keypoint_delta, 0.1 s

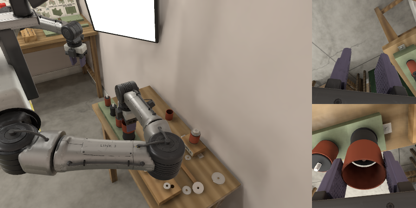R -78 718 655, 0 100 0, 45 0 -89, 56. L -366 653 1007, 0 100 0, 97 0 -24, 39. Base. Camera 842, 4 67 74, 100 -6 0

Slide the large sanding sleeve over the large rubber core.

R500505500502500496498500504 B500500500
